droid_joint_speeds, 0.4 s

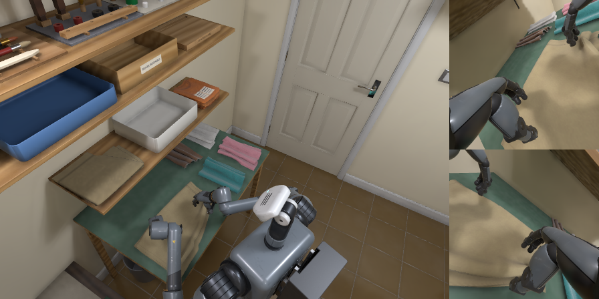R joints 25 43 -52 124 14 -78 58, 506 -71 82, 2 0 -100, 98 19 1, 68, tips 17 4 123, 27 88 125, 6 89 125, -16 89 121. L joints 9 30 -22 120 24 -78 16, 536 170 82, 0 0 -100, -94 35 0, 60, tips 17 -8 124, 27 -84 125, 6 -85 125, -16 -85 121. Torso joints 620. Base. Camera -129 474 1365, 48 -51 -71, -68 -73 7

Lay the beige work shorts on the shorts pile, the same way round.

[0.03, -0.19, -0.22, 0.05, -0.24, -0.25, 0.25, 0.29, 0.000, 0.000, 0.000, 0.000, 0.000, 0.000, 0.000, 0.000, 0.000, 0.000, 0.000, 0.000, 0.35, 0.07, 0.00, -0.38, 0.58, 0.14, -0.61, 0.38, 0.000, 0.000, 0.000, 0.000, 0.000, 0.000, 0.000, 0.000, 0.000, 0.000, 0.000, 0.000, -0.001, 0.000, 0.000, 0.000]
